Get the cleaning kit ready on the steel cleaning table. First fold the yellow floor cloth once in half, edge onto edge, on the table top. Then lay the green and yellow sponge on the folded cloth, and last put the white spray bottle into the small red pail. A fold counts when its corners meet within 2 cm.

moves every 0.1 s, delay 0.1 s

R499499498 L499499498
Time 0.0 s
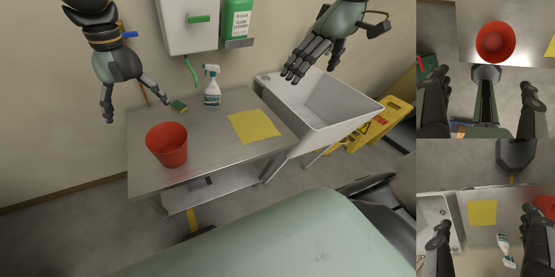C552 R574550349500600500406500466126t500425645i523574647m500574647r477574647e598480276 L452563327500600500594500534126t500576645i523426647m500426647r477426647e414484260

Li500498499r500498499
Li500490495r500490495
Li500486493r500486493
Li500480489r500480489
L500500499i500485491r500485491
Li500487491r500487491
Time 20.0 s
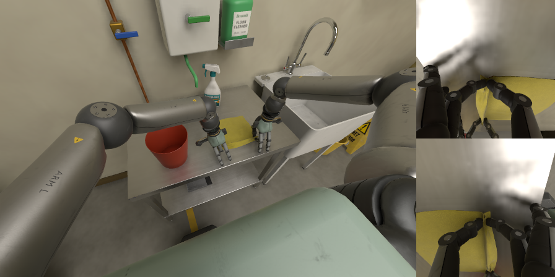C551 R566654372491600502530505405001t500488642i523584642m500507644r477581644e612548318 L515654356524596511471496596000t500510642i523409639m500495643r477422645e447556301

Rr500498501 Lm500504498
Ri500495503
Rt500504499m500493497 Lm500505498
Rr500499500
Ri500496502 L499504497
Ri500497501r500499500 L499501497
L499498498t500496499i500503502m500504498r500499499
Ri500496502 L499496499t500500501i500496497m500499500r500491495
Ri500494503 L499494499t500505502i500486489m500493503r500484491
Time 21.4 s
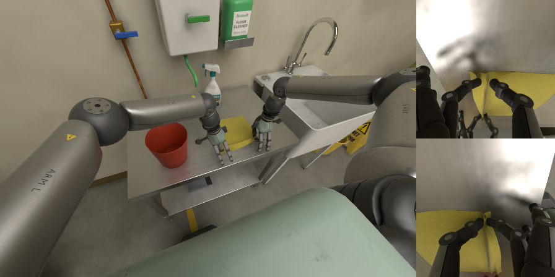C552 R565654371491600502530504405001t500489642i523583643m500507644r477578645e612548318 L515650355524596512471496596015t500517645i523402633m500484647r477402633e445553301

L500492499t500508500m500493500
L500494499t500507500i500499500
L500497499i500500501
Li500500501
hold
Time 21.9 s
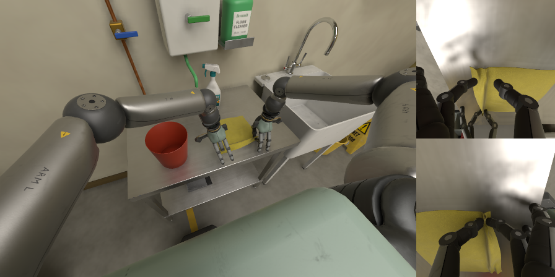C552 R565654371491600502530504405001t500489642i523583643m500507644r477578645e612548318 L514646355524596512471496596030t500525645i523397629m500477646r477398629e444551301

hold
Li500499499
hold
L501504501
L503509504
L503511504
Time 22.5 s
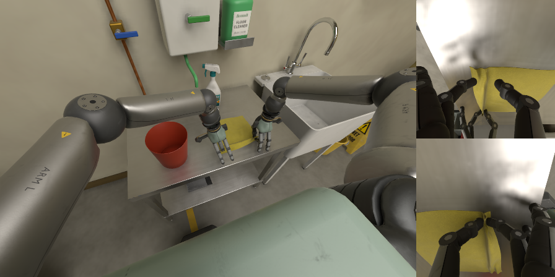C552 R566654371491600502530504405001t500489642i523583643m500507644r477578645e612548318 L515647356524596512471496596032t500526645i523399630m500476646r477397629e445552301

L501511502
L500511500
L500510500
L500507499
L499506499
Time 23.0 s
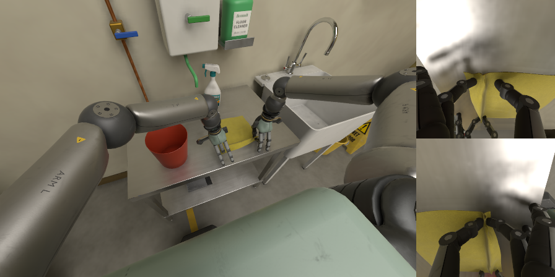C552 R566654371491600502530504405001t500489642i523583643m500507644r477578645e612548318 L516653357524596512471496596032t500526645i523399630m500476646r477397629e448556300

L499506499m500499501
hold
Lt500498500i500499499m500500501
Lt500495499i500501500m500505500r500503503
Lt500491498i500504503m500510498r500506505
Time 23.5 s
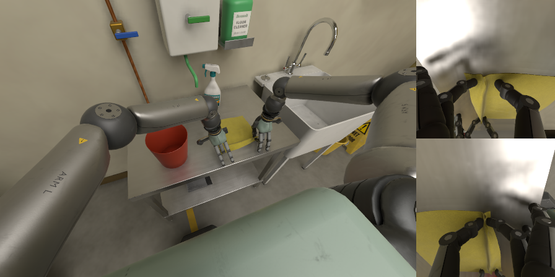C551 R566654372491600502530504405001t500489642i523583643m500507644r477578645e612548319 L516654357524596511471496596030t500526645i523399631m500477645r477397629e449557301

Li500507505m500511498
Lt500491498i500506504m500508498r500506505
L499505497t500492498i500504503m500506499r500506505
Lt500492498r500507505
Lt500494499i500503502m500504499r500507505
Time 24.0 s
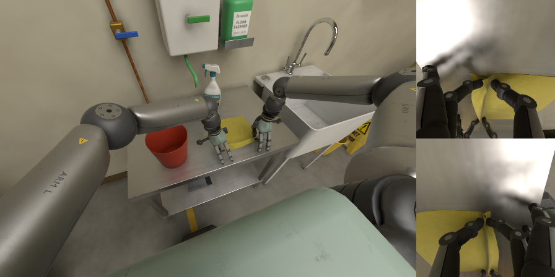C551 R566654372491600502530504405000t500489642i523583643m500507644r477578645e612548318 L516654358524596512471495596010t500518643i523408638m500489643r477406636e449557301

Lt500495500r500507504
Lt500496500m500503500r500507504
Lt500496500r500506504
Lt500496500m500503500r500507503
Lt500496500r500505502
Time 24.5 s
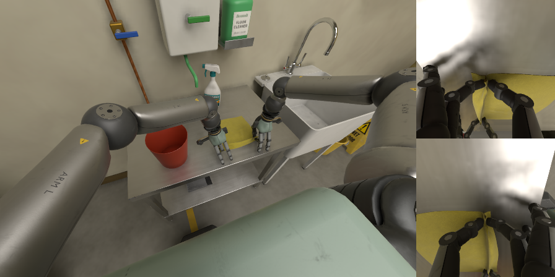C551 R566654372491600502530504405000t500489642i523583643m500507644r477578645e612548318 L516654358524596511471496596002t500513642i523409638m500493643r477415642e449557301

Lt500496500m500503500r500502501
Lt500495499m500503499r500503501
Lm500504499
Lt500495499
hold
Lm500505498
Lt500495499
hold
Rt500505499m500492497 Lt500494499m500506498
R501502498t500506499m500490496 L500502498t500493498m500508497
R501497498 L500498497
R501489498t500506498 L500490498t500492497m500509496
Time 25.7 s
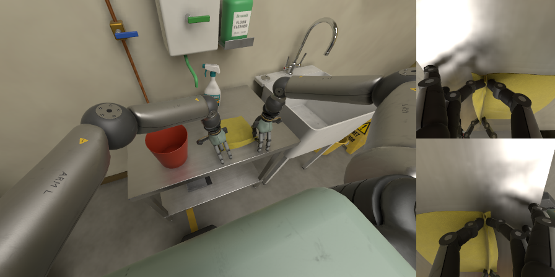C551 R566654372491600501530504405000t500489643i523582643m500507644r477578645e612548318 L516654358524596512471496596000t500511643i523410639m500493644r477423645e449557301

R500480498t500507498m500488495 L499481498m500510496
R500465496 L499467495500500500500t500493498i500499499m500508497
R500453494499500500500 L500456493t500496499m500504499
R500447495t500507497e504482494 L500451493499500500500t500498500i500496497m500502500r500498499
R500446496498500500500m500487494 L501451494t500497499i500494496r500496498
